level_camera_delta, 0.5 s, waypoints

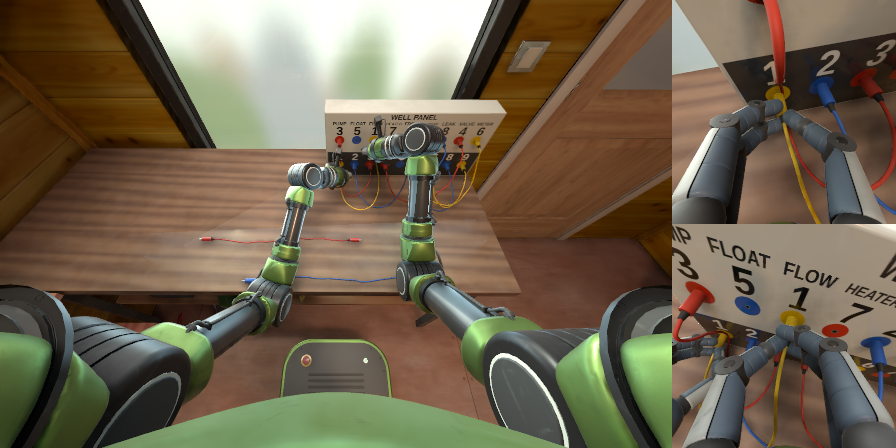R 124 467 626, -7 55 83, 94 -26 24, 0, tips 0 -5 144, 12 0 144, -12 8 146. L 13 571 625, 13 54 83, 96 14 -24, 0, tips 0 8 144, 12 -9 146, -12 -6 145. Base. Head 0 56. Camera 639, 0 83 56, 100 0 0

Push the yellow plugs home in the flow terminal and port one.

R500498501502499500501t500518490i500488494m500482492 L502500502501501500501t500480489i500517492m500516492
